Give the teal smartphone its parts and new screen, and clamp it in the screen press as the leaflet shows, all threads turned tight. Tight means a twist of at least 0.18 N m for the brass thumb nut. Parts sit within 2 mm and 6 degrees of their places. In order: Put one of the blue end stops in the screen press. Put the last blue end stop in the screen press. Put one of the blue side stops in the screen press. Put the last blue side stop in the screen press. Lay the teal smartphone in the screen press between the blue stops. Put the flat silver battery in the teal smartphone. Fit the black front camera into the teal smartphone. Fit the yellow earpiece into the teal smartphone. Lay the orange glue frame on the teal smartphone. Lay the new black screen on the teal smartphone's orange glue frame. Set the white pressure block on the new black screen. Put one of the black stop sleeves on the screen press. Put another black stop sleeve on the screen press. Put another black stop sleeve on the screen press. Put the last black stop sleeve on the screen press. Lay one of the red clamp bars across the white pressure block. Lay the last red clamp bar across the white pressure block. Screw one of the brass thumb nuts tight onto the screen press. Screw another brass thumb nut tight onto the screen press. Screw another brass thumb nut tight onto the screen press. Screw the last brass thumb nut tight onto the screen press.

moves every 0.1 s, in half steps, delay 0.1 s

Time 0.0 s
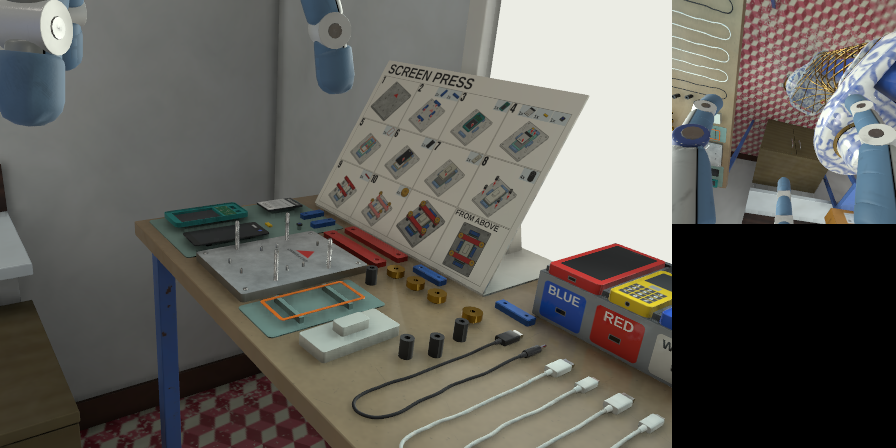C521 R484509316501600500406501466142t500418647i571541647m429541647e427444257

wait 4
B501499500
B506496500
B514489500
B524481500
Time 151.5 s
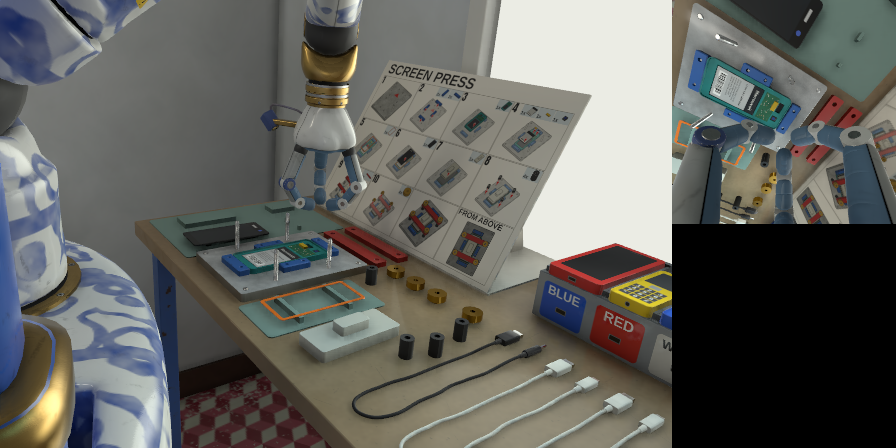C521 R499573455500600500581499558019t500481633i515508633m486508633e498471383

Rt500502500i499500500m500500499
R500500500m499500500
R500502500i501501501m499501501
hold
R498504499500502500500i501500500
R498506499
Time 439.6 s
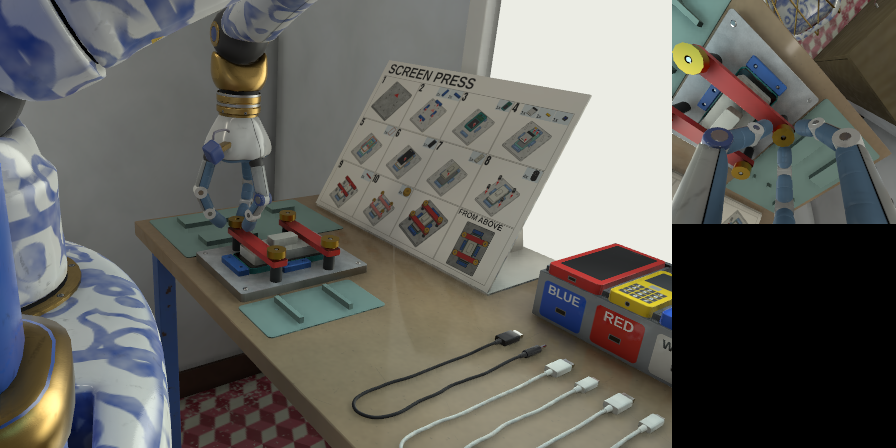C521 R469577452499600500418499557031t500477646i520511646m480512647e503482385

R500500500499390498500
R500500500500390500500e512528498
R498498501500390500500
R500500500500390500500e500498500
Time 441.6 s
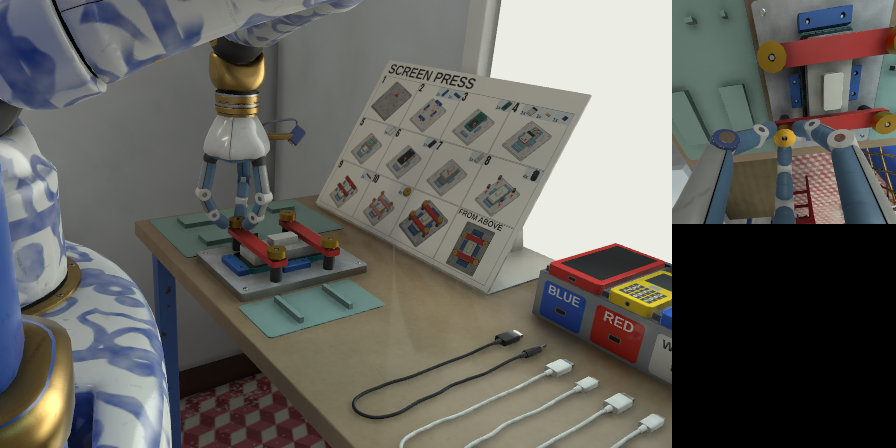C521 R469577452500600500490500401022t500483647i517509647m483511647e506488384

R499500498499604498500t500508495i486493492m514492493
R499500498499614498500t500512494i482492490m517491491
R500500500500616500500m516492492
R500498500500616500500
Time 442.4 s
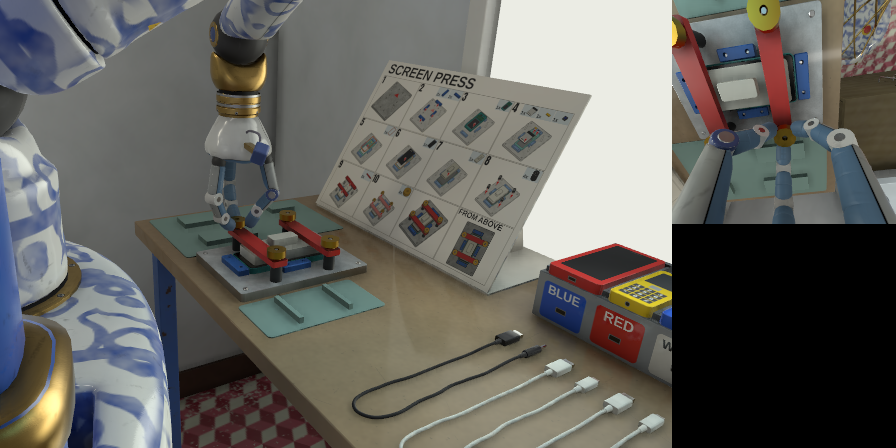C521 R469578452500600499401500515019t500483646i517508646m485508646e500477386

R498500501500616500500
R498498501500614500500
R498498501500614500500
R498500501500614500500
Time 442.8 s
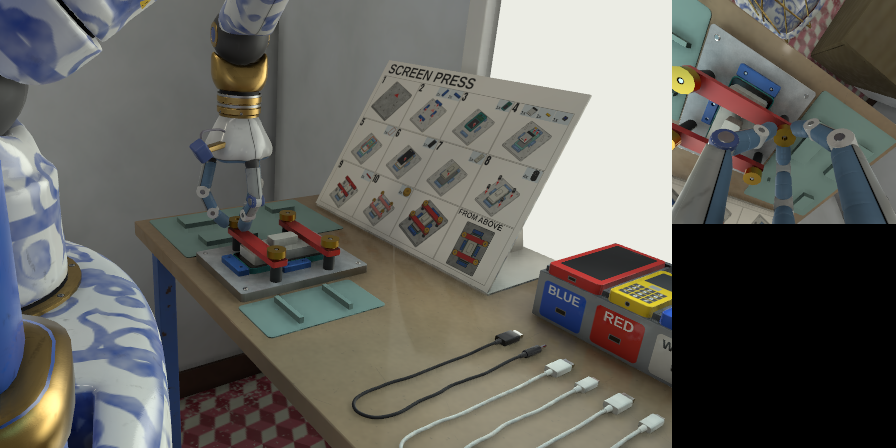C521 R469578452499600500447500585019t500483646i516508646m485508646e495470388

R498500501500614500500
R498498501500616500500t500512494i482494491m515494493
R496500501502616499500
R496500501502614499500
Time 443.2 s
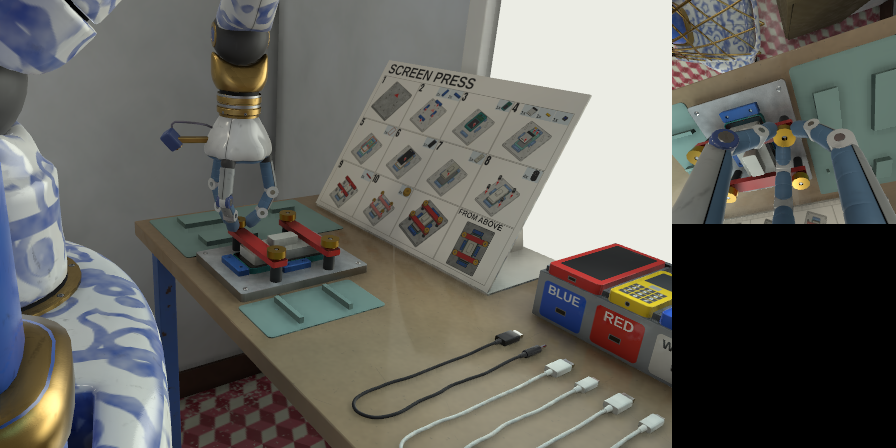C521 R469577452499600500530500596019t500483646i516508646m485508646e488464390

R499498502500614500500e475482508
R499500502501614502500e492494502
R499500502500614500500m517494492e500500500
R499500502500616500500e502502499
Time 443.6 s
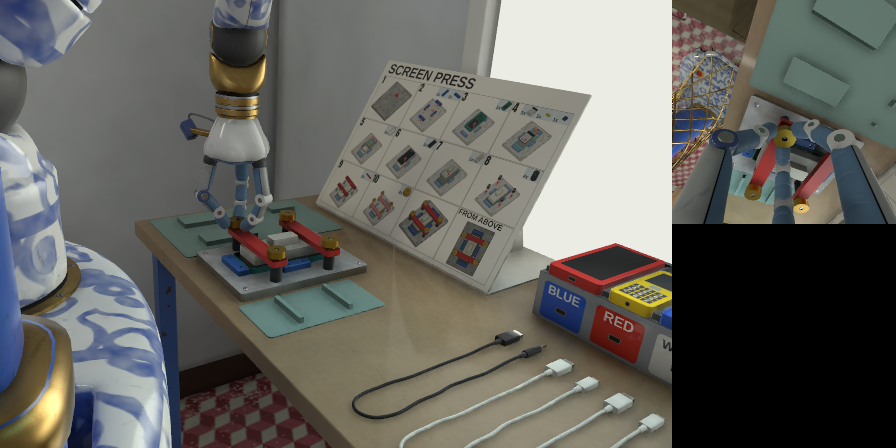C521 R469577452500600501591500541019t500483646i516509646m484508646e483460392

R499500502500616500500e498498501
R501500502502614499500e496496501
R501500502500610500500
R501500502500582500500
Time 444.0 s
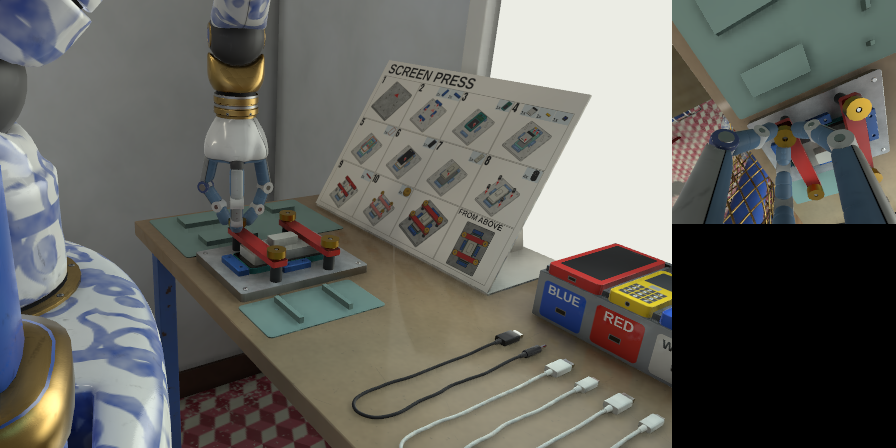C521 R469578452501600501591500458019t500483646i516509646m484508646e482460392

R499500502500552500500
R500500500500526500500
hold
hold
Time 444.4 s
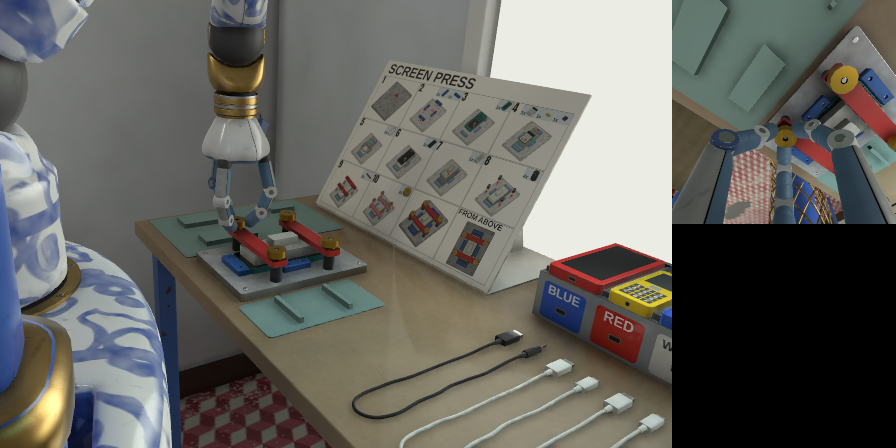C521 R469578452501600501571500430019t500484645i516509646m485509646e479458394

R500500500502496499500t500506497i489495494m511497495
R500500500502494499500t500502499i496498498m504499498
R500500500500492500500t500499500i501500500m499500500
R500500500500484500500t500499500i501500500m499500500
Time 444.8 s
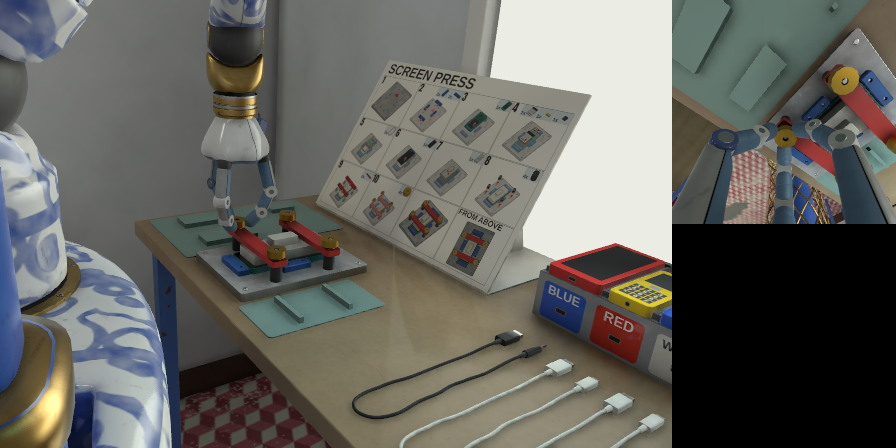C521 R469577452501600501573500432021t500483646i517510646m484509646e479458393

R500500500500464500500t500498500i501501500m499501500
R500500500500442500500t500498500i502501500m499502500
R502500499500416500500t500498500i502501500m498502500
R502500499500396500500t500498500m499502500
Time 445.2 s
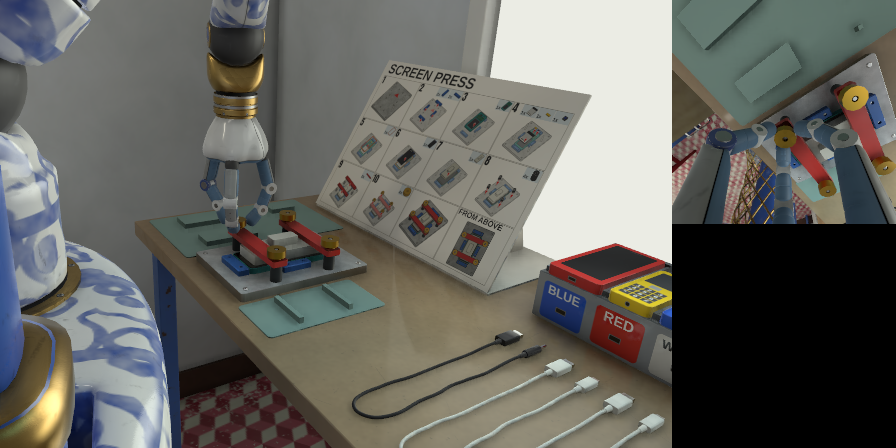C521 R469578452501600501591500460026t500481646i519511647m481510647e482459392

R502500499500388500500t500498500m499501500
R502498499500386500500t500498501
R500498500500384500500t500498501m499500500
R500500500500384500500
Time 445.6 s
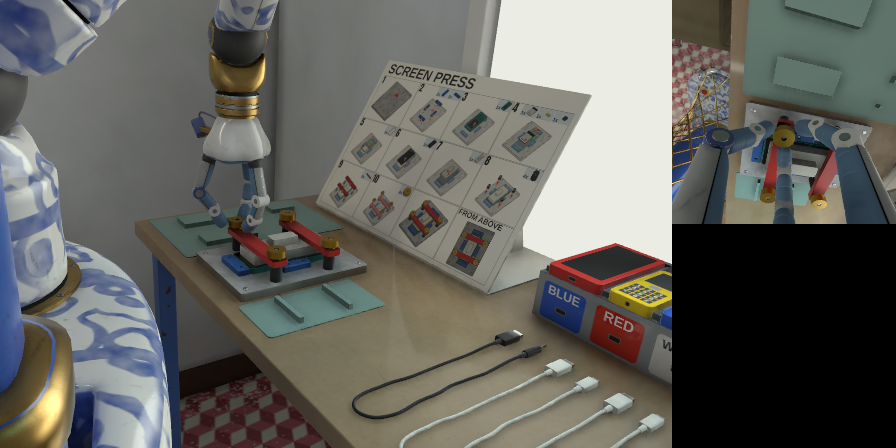C521 R469577452500600502591499541029t500478646i520512647m480512647e489465389

R502500499498384501500t500499500
R502500499498384501500
R500500500500386500500
R500500500500386500500
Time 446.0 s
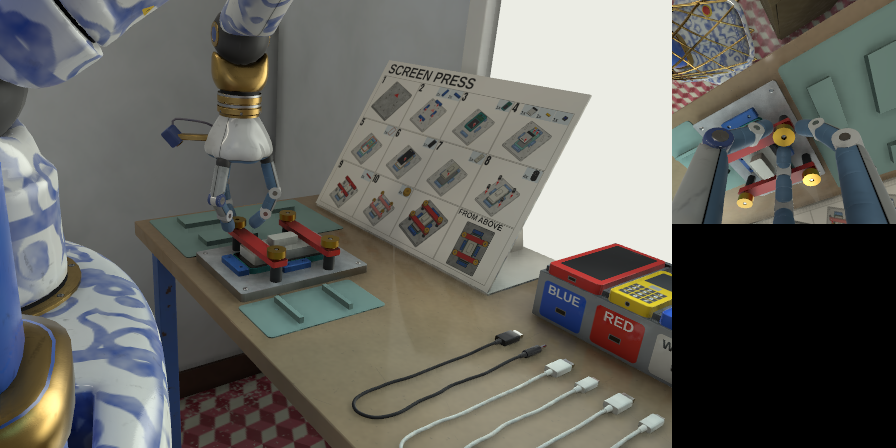C521 R469577452499600501528500596030t500477647i520512647m480511647e497472387

R500500500500384500500
R500500500500384500500
R500500500500384500500
R500500500500384500500
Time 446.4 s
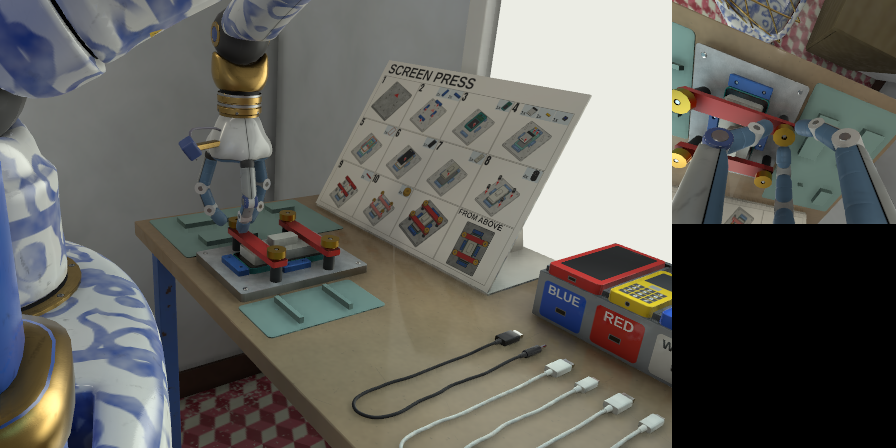C521 R469577452499600500446499584031t500477647i520512647m480511647e502479385

R501500502500384500500
R498500501500386500500
R500500500499386498500e514530498
R500500500500384500500
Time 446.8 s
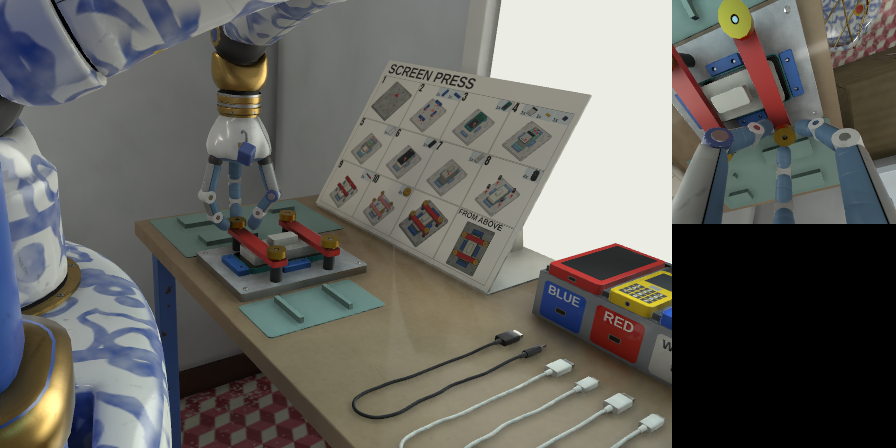C521 R469577452499600499401500514031t500477647i520512647m480511647e505485385

R498500501500384500500e501500502
R498500501500384500500
R498500501500384500500
R500500500500384500500e498496499
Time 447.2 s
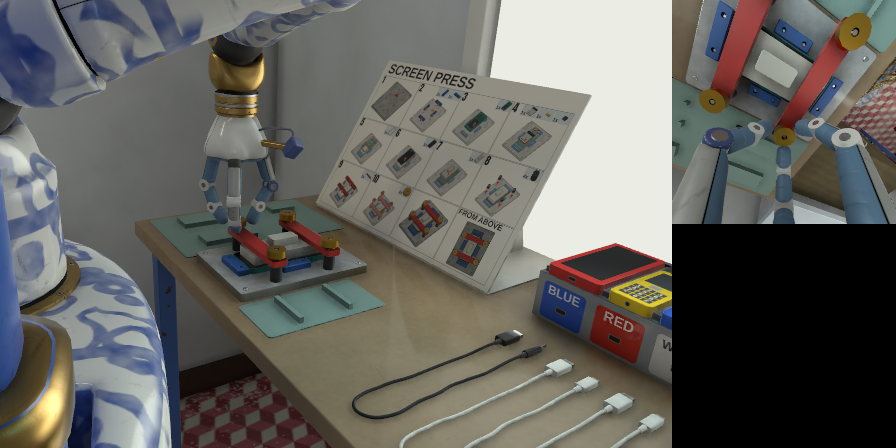C521 R469578452501600499425500434031t500477647i520512647m480511647e506488385

R500500500500384500500
R500498500500390500500
R502500499501418502500
R499500498501448502500
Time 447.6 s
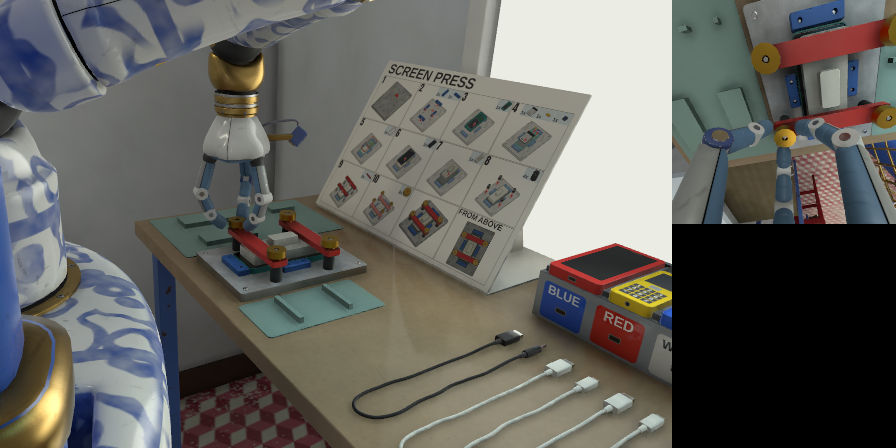C521 R469577452501600500497500400031t500477647i520512647m480511647e506489384

R500500500500476500500
R500500500
hold
R500500500502500499500
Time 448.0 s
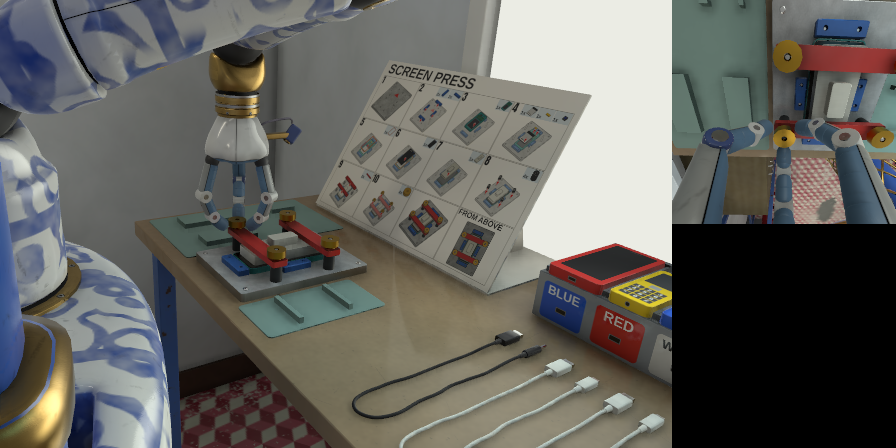C521 R469578452500600500513500401031t500477647i520512647m480511647e507491384

hold
R500498500500500500500
hold
Rt500503500i498498500m503499500
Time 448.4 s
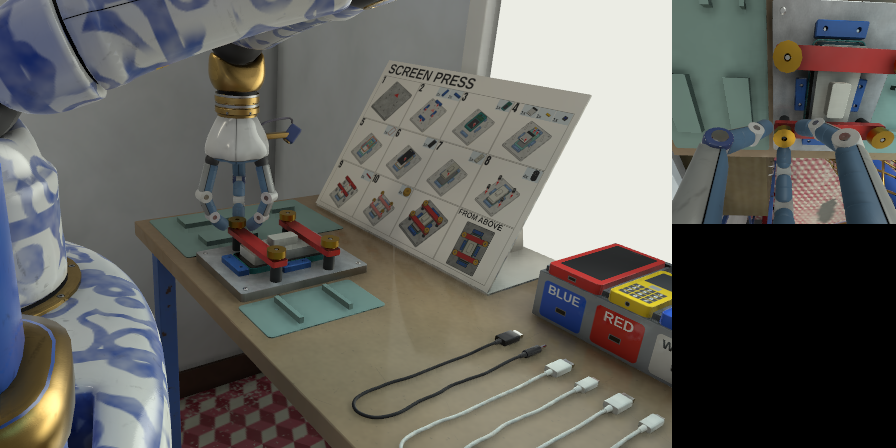C521 R469577452501600501513501401031t500477647i520512647m480511647e507491384

R500500500500502500500t500505500i496497500m505497500
R500500500500504500500t500505500i496497500
R500500500500508500500t500505500i495498500m502499500
R500500500500516500500t500503500i498499500m500500499
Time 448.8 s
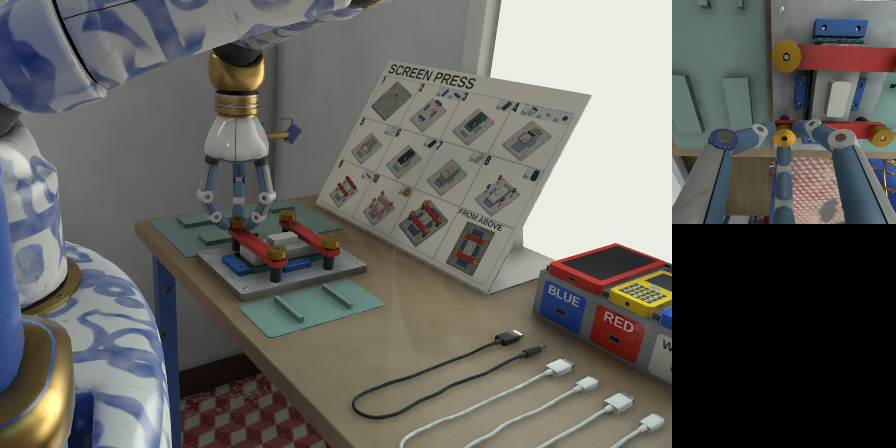C521 R469577452501600501511501401023t500481647i517509647m482510647e507490384

R500500500500536500500t500504498i493497497m508495496
R500500500500558500500t500508496i488494494m513492494
R500500500500584500500t500507496i489494494m512493495
R500500500500604500500t500508496i488494493m512493494
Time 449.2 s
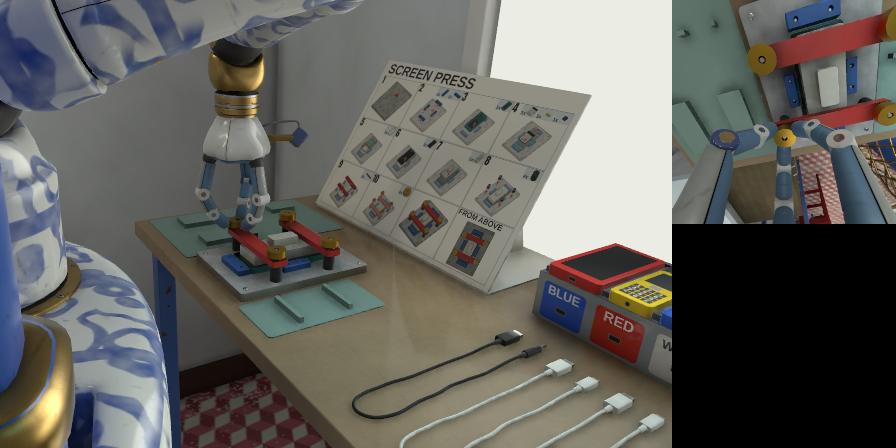C521 R469578452501600501477501403020t500483646i516509647m484509646e506489384

R500500500500612500500t500509495i486493492m513492493
R500500500500614500500t500511495i484493492m514491493
R500500500500616500500t500512495i483492491m516491492
R500498500500616500500
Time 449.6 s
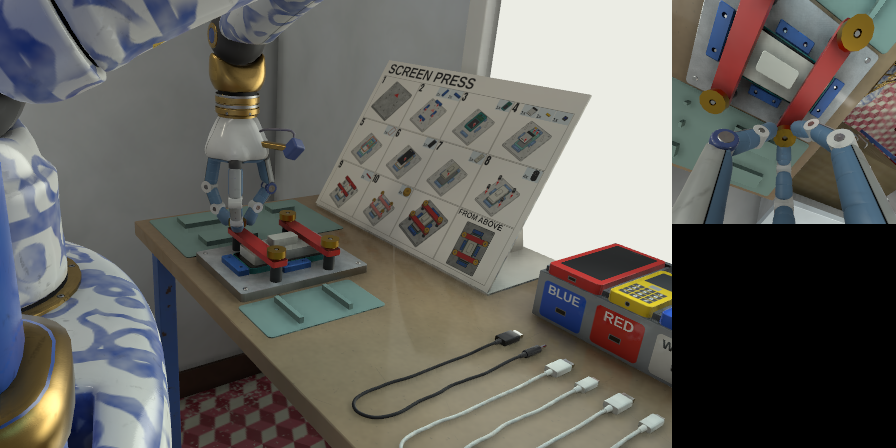C521 R469578452500600500413500451019t500483646i516508646m485509646e503483385

R500500500500616500500m515492492
R500500500500616500500t500512494
R498500501500614500500
R498500501500614500500
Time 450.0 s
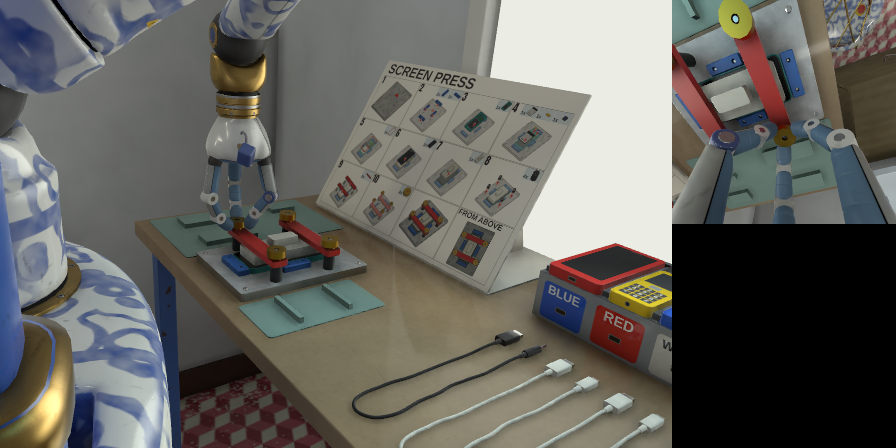C521 R469578452500600500406500534019t500483646i516508646m485509646e499476387

R498500501500616500500
R498500501501616502500
R498500501501616502500
R498500501500614500500
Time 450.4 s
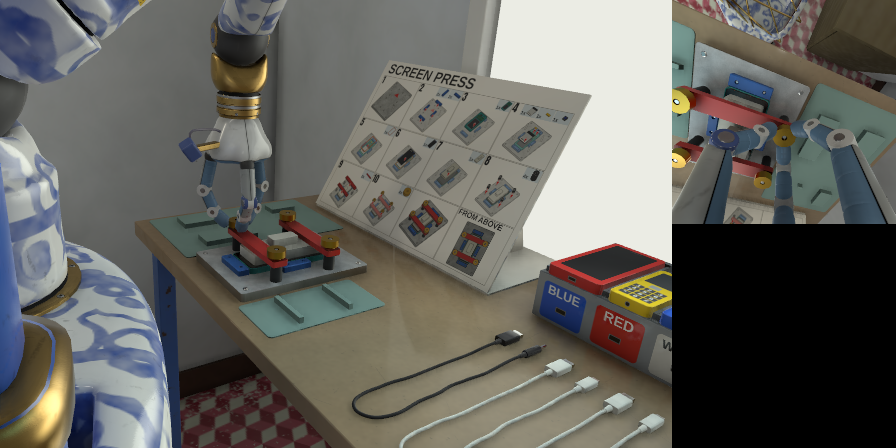C521 R469578452499600500465499594019t500483646i516508646m485508646e494469388

R498500501500614500500
R498500501500614500500
R498500501500616500500
R499500502500616500500e472478511
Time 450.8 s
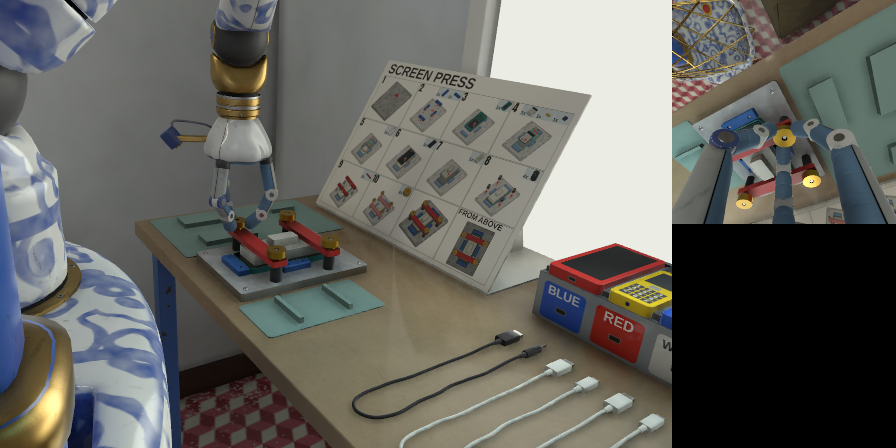C521 R469578452499600501547500588019t500483646i516508646m485508646e487463390

R499500502500616500500e485488507
R499500502500616500500e496496501
R499500502502614499500e498500501
R499500502502614499500e500500500
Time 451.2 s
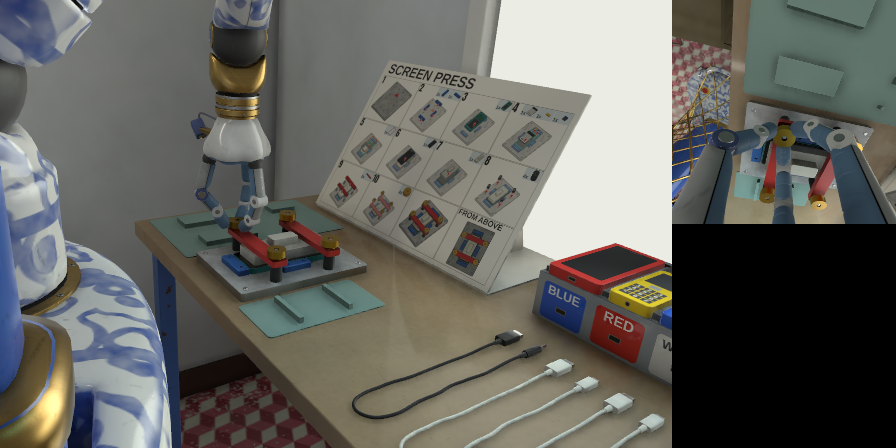C521 R469578452500600501598500521019t500483646i516508646m484508646e483460392

R499500502500614500500e493496504
R499500502500610500500
R499500502500582500500
R498500501500552500500
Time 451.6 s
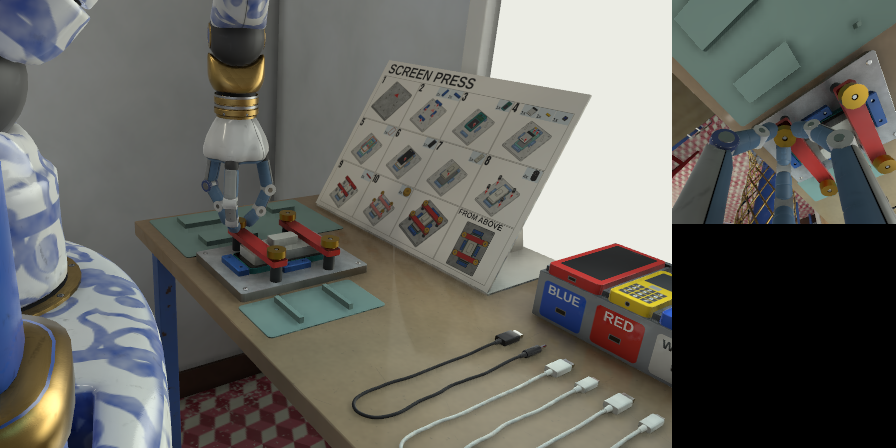C521 R469578452501600501583500444019t500483646i516509646m484509646e481459393

R500500500500524500500
hold
R500500500500500500500t500507497i488495494m511494495
hold
Rt500506497i490496495m508496496
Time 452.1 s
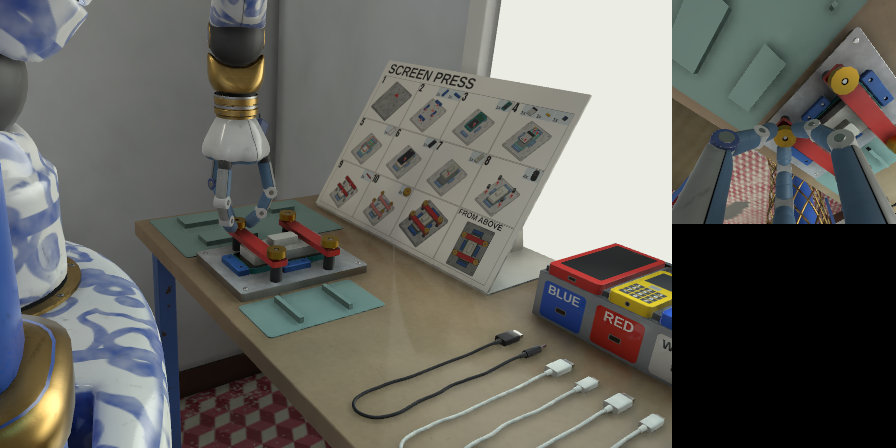C521 R469578452501600501573500431020t500483646i516509646m484509647e478458394

R500500500500498500500t500502499i496498499m503498499
R500500500500496500500t500499500i500499500m499500500
R500500500500492500500t500499500i501500500m499500500
R500500500500484500500t500498500i501501500m499501500
R500500500500464500500t500498500i502501500m499501500
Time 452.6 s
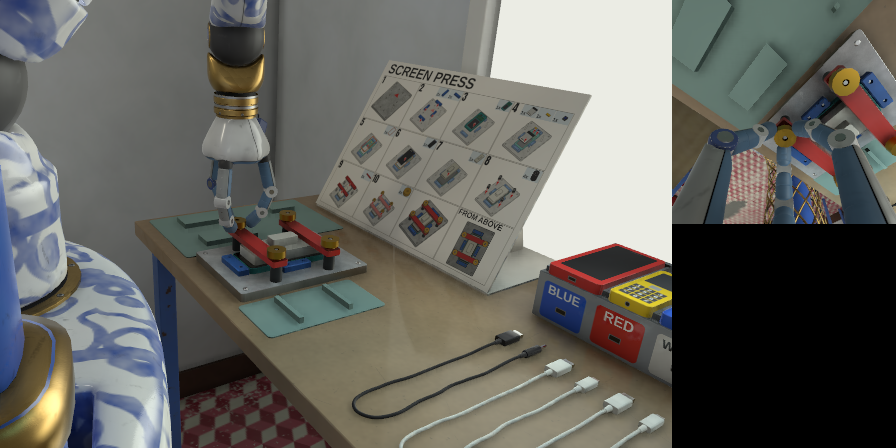C521 R469578452501600501575500434023t500482646i517509647m483510647e479458394

R500500500500442500500t500497500i503501500m498502500
R500500500500416500500i502501499m498502499
R502500499500398500500
R502500499500388500500t500499500m499500500
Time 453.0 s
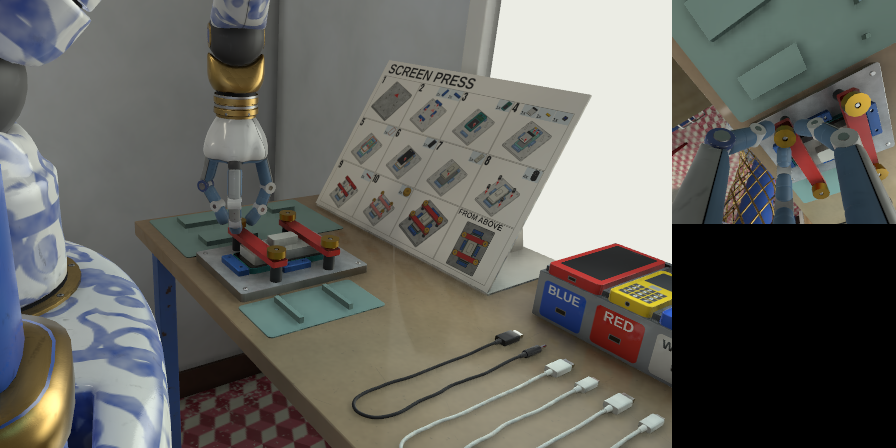C521 R469578452501600501595500470028t500479646i520511647m481511647e483460392

R502500499500386500500t500499500
R500500500500386500500t500499500
R500500500500386500500t500499500
R500500500500386500500
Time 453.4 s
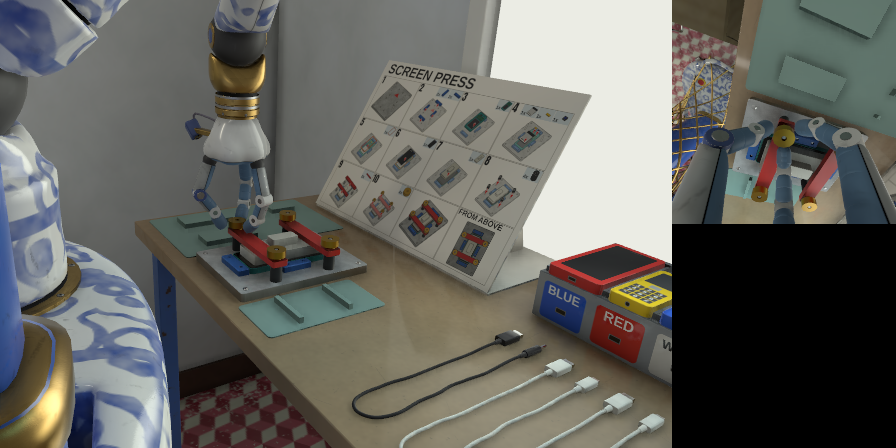C521 R469578452500600501586499551030t500478646i520511646m480512647e491466389

R502500499500386500500i500501501
R500500500498386501500
R500500500498384501500
R500500500500386500500
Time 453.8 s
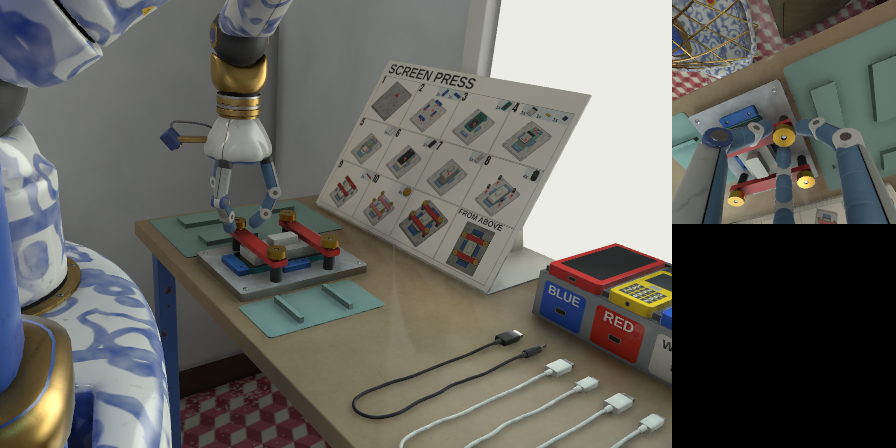C521 R469578452499600501518499598031t500477646i520512647m480512647e497473387

R500500500500386500500
R500500500500386500500
R501500502500386500500
R500500500500386500500
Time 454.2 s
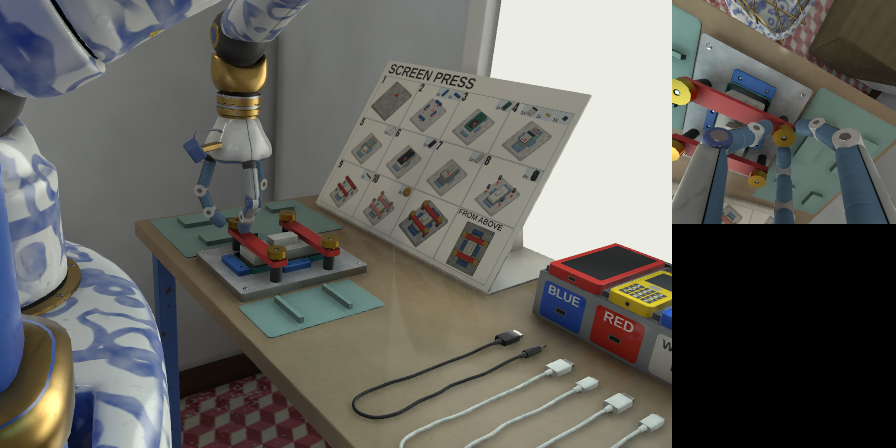C521 R469578452499600500438499578031t500477646i520512647m480512647e502480385

R498500501500386500500
R500500500500384500500
R500500500500386500500
R500500500500386500500
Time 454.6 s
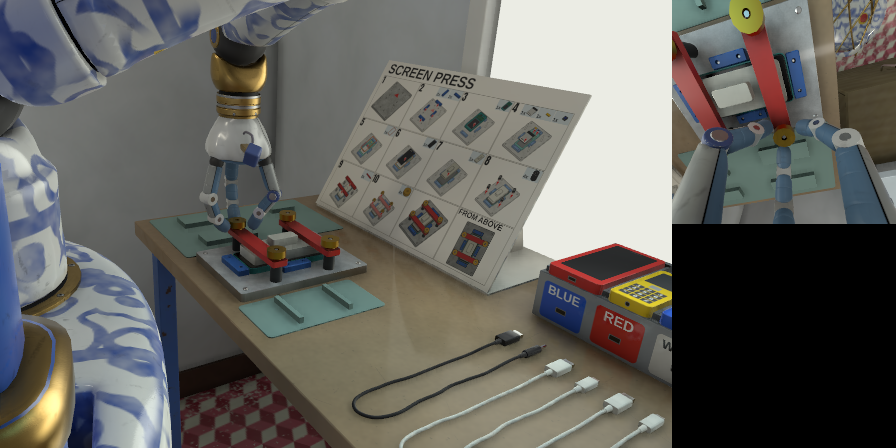C521 R469578452499600500400499505031t500477646i520512647m480512647e505486385

R498500501500386500500e501502502
R500500500500386500500
R500498500502386499500e501502498
R500500500502384499500e496492499
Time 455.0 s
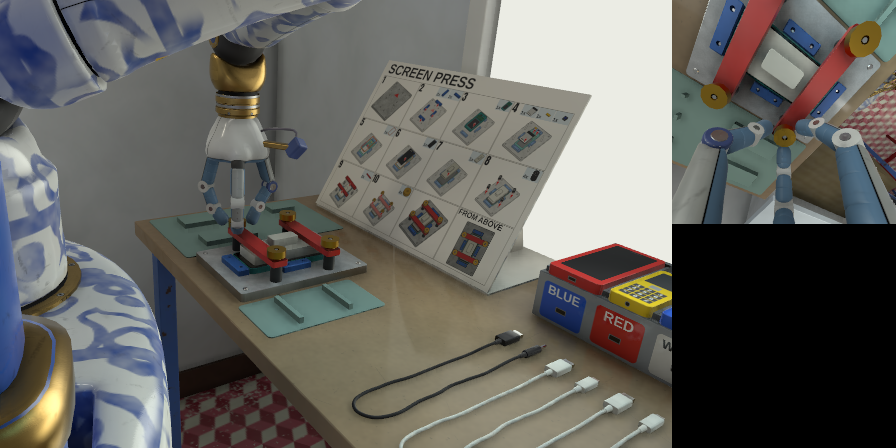C521 R469578452500600499431500428031t500477646i520512647m480512647e506488385

R500500500500390500500
R500498500500418500500
R502498499500448500500
R499500498500476500500
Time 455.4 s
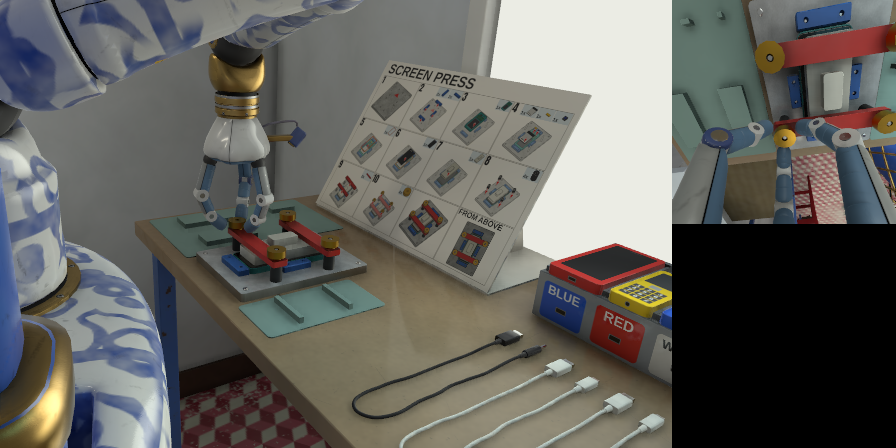C521 R469578452501600500499500400031t500477646i520512647m480512647e506489384

hold
hold
R500500500500500500500
hold
Rt500502501i497498500m503499500
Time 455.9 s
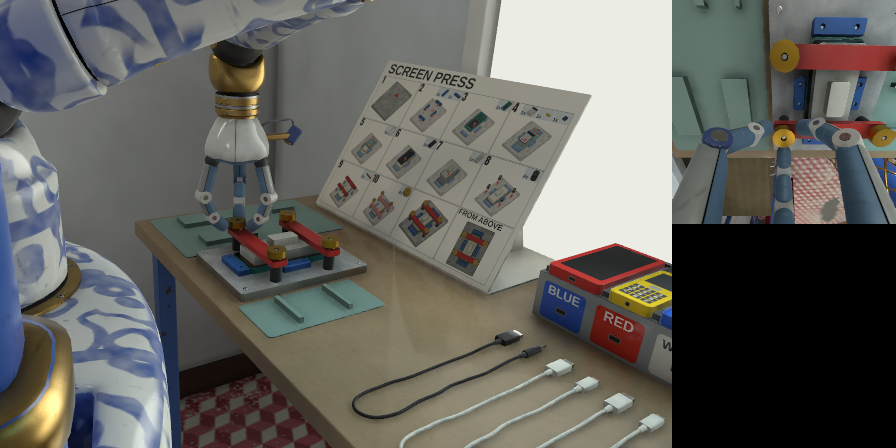C521 R469578452501600501510500401031t500477646i520512647m480512647e507489384

R498498501500502500500t500504501i495497500m505498500
R498498501500504500500t500505500i495497500m505498500
R500500500500508500500t500506500i495497500m505497500
R500500500500516500500t500506500i499499500m500499500
R500500500500536500500t500503498i495497497m505496497
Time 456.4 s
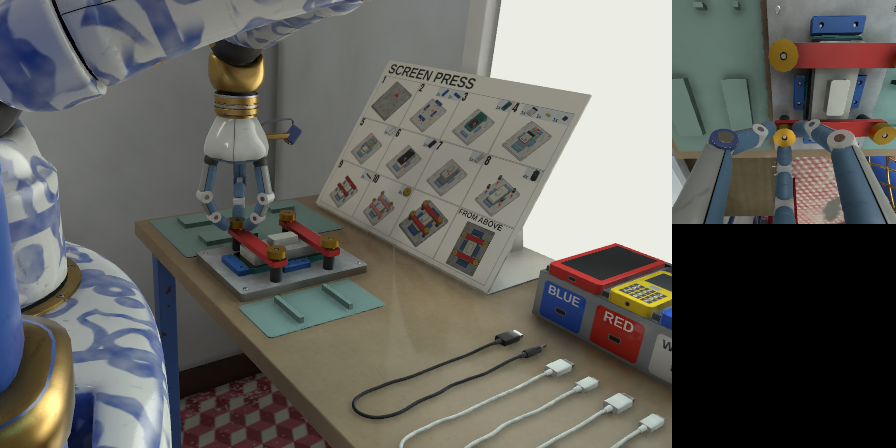C521 R469578452501600500507500400022t500481647i516510648m483510647e506489384

R500502500500558500500t500508495i488493493m511493493
R500500500500584500500t500511494i483491491m515491492
R500500500500604500500t500510496i486493493m512494494
R500500500500612500500t500510495i484492492m513493493
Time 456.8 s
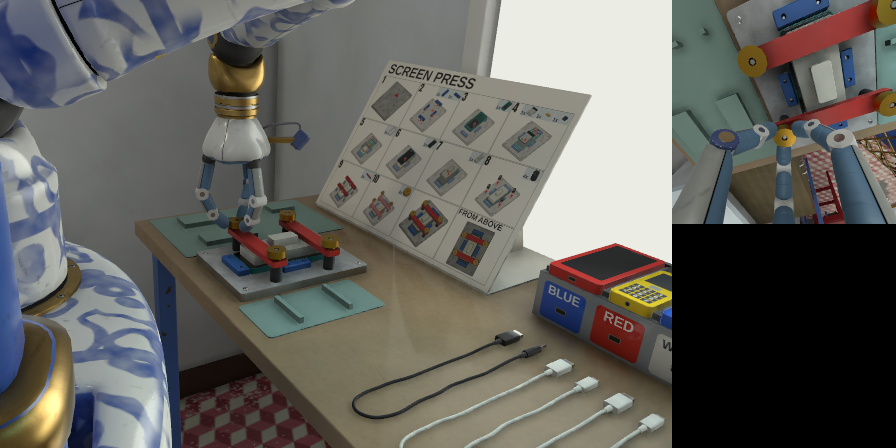C521 R469578452500600500466500406020t500483646i516509647m485509646e505486385

R500498500500614500500t500512494i483491490m515493492e487476506
R500498500500614500500i482491490m516492492
R500500500500614500500
R500498500500616500500
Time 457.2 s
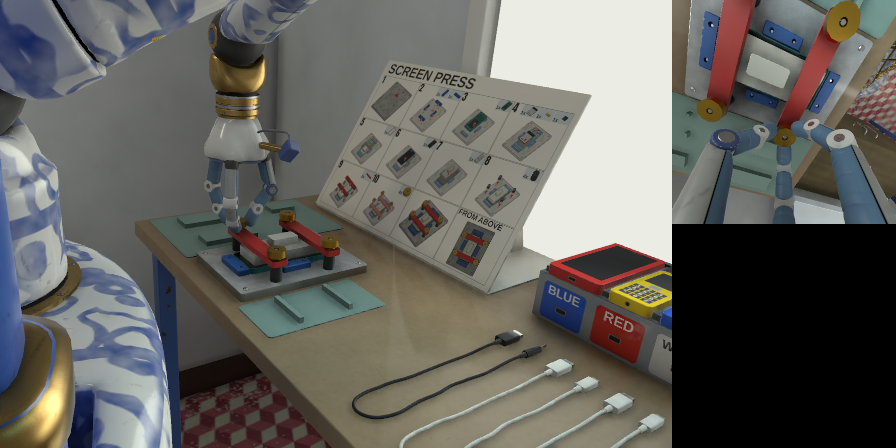C521 R469578452500600500407500462019t500483646i516509647m485509646e502480386

R500498500500616500500
R499500498500614500500
R498500499500614500500
R498498501500614500500
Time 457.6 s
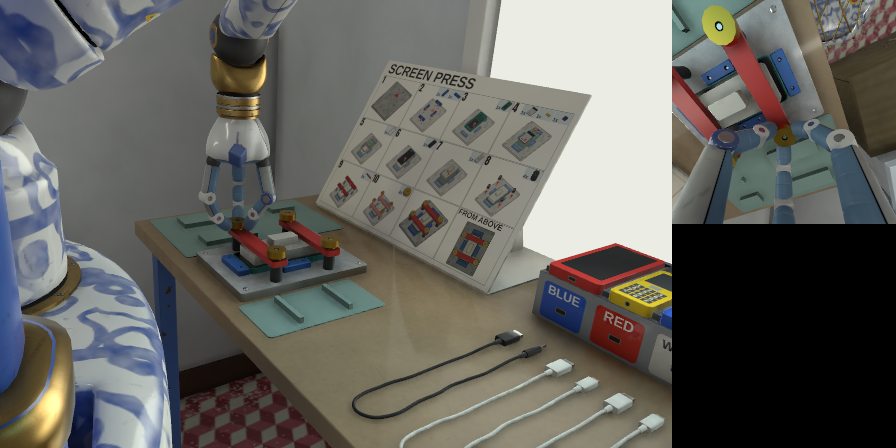C521 R469578452500600500411500545019t500483646i516509646m485508646e498474387

R498498501500614500500
R498500501500614500500
R498500501501612502500
R498500501501614502500t500513494m516494492
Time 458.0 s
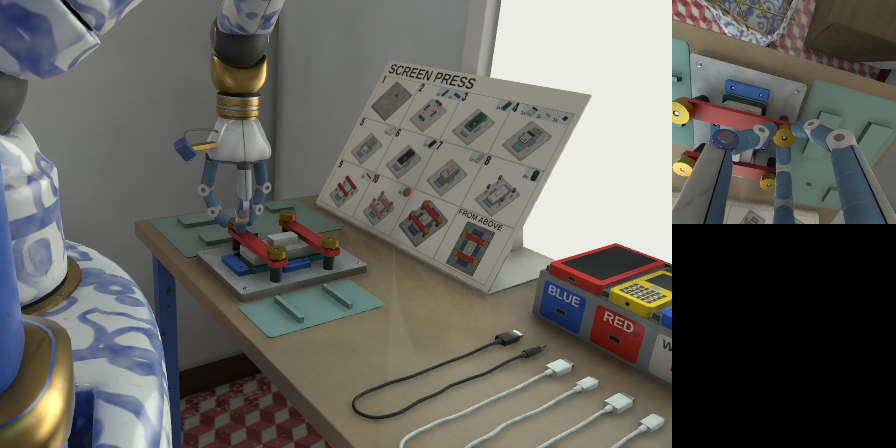C521 R469578452500600500475500597019t500482646i516508646m485508646e492467389

R498500501500614500500
R496500501500614500500
R496500501500614500500e475482508
R499500502500614500500e490494503
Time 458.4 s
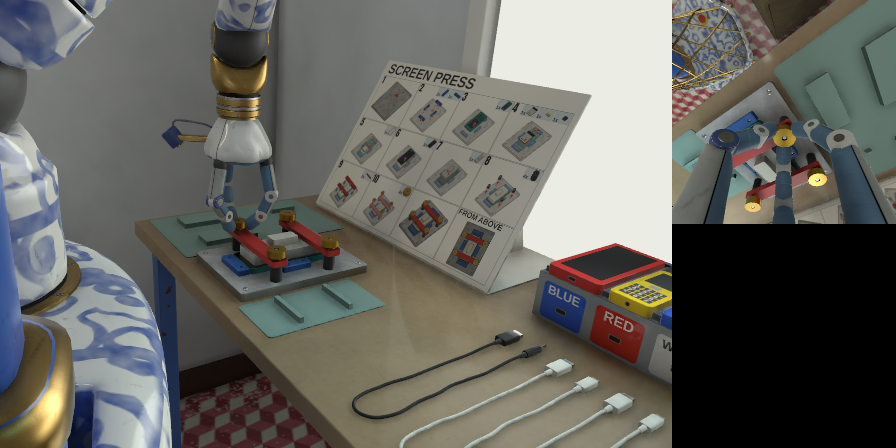C521 R469578451499600501556500583019t500483646i516509646m485508646e485461391

R499500502500614500500e494496502
R499500502500614500500e496498501
R499500502500612500500e500500500
R499500502500614500500e502502499
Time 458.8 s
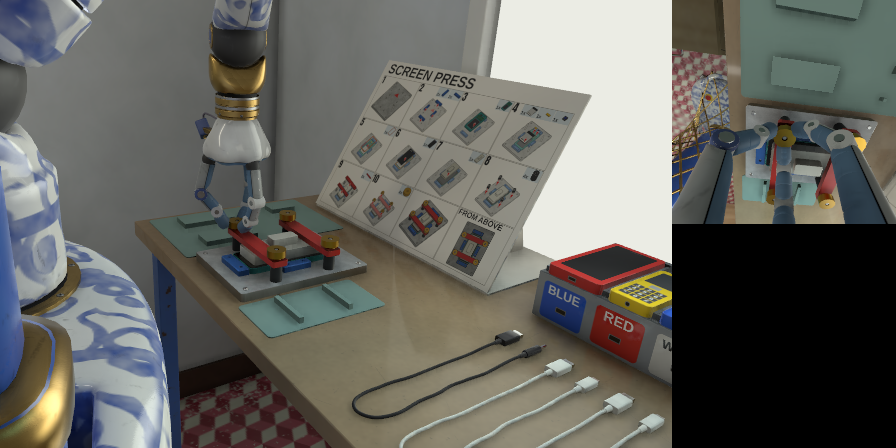C521 R469578452500600501599500512019t500483646i515509646m485509646e483460392

R499500502500608500500
R499500502500582500500
R499500502502552499500
R501500502502524499500
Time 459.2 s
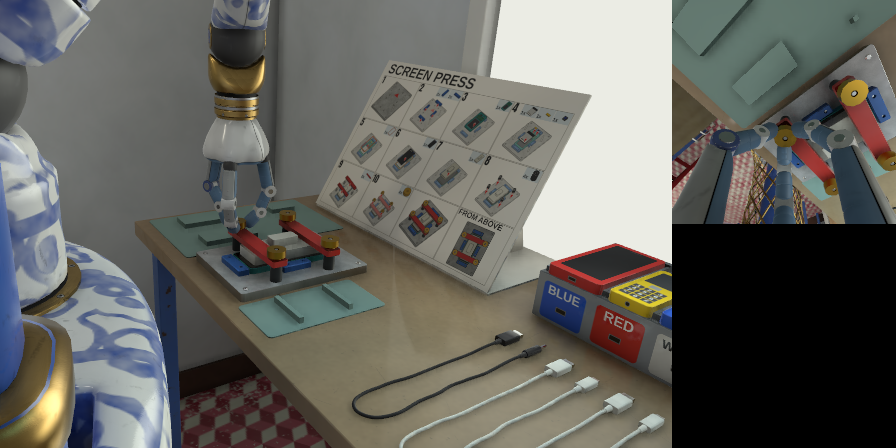C521 R469578452500600501581500441019t500484646i516509646m485509646e481459393

R500500500500506500500
Rm517493491
hold
Rt500507497i488494495m511496495
R501500502500498500500t500502499i496498499m504499499
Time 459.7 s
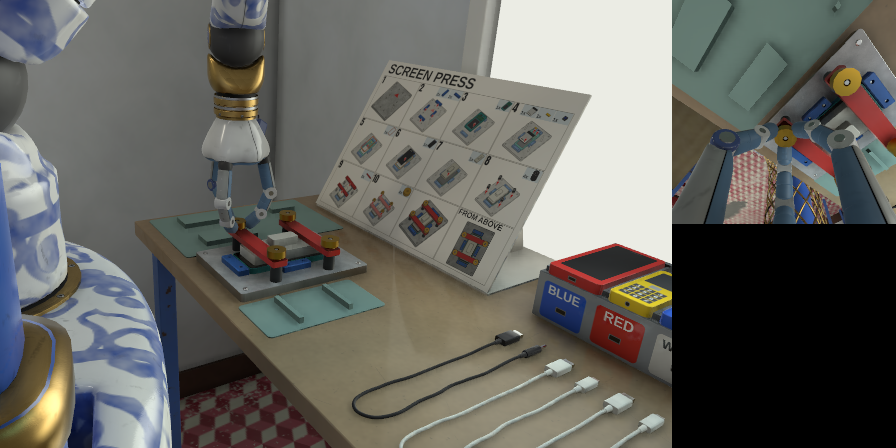C521 R469578452500600501574501433019t500484646i516510646m485509646e479458393

R501500502500496500500t500499500i501500500m499500500
R500500500500492500500t500499500m499500500
R500500500500484500500t500498500i501500500m499501500
R500500500500464500500t500498500i502501500m499501500
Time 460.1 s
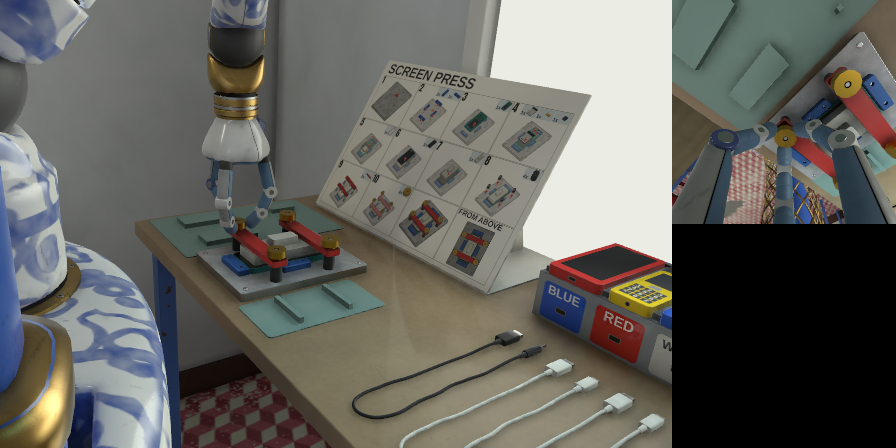C521 R469578452501600501576500435023t500482646i517511647m483510647e480458393

R500500500500442500500t500497499i503502499m498502499
R502500499500416500500t500498500i503501499m498502499
R502500499500396500500i502501500
R502500499500388500500t500498500i501500500
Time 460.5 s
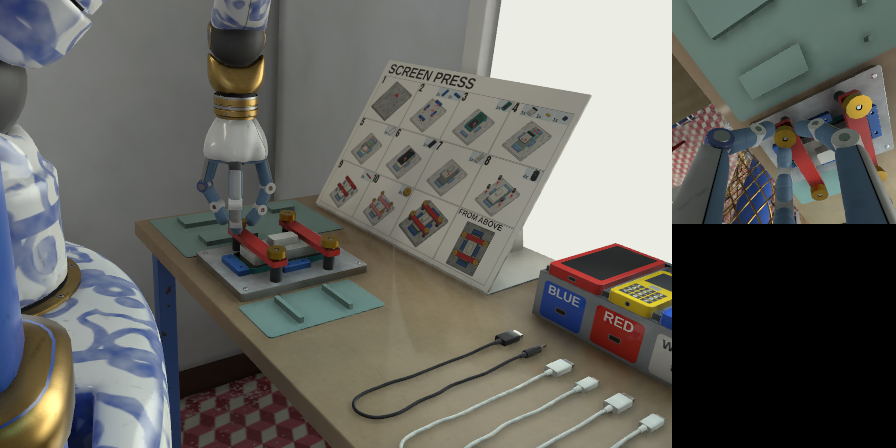C521 R469578452500600501596500472028t500479646i520512646m481512646e484461392

R502500499500386500500t500498500
R500500500500386500500m500499500
R500500500500386500500
R500500500500386500500
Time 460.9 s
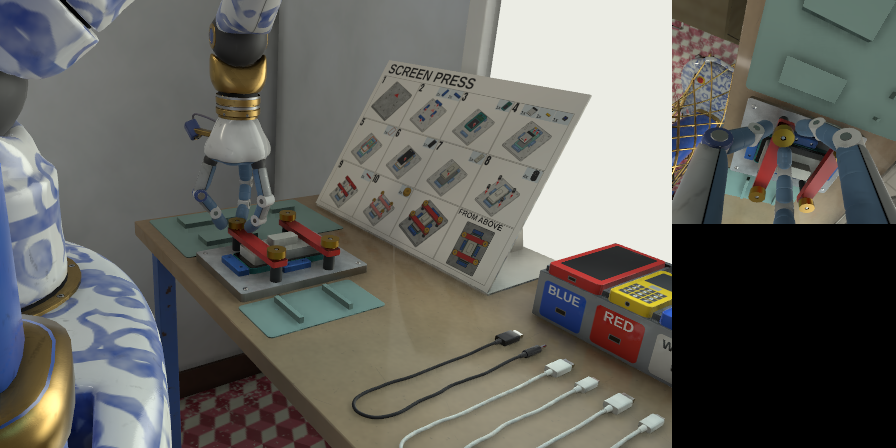C521 R469578452500600501585500553031t500477646i520512646m480512646e492467389

R502500499500386500500
R502500499500386500500
R500500500500386500500
R500500500500386500500
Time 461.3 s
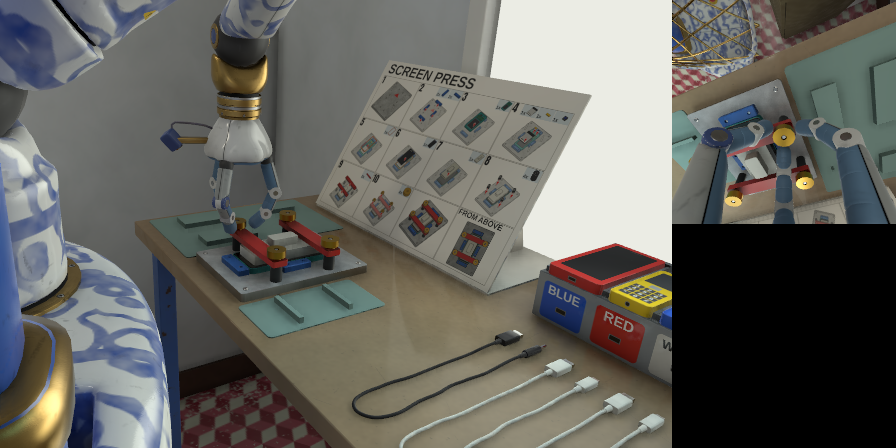C521 R469578452499600501516499599031t500477646i520512646m480511646e498474386

R500500500499386498500
R500500500499386498500
R500500500498386501500
R500500500498386501500e518534499
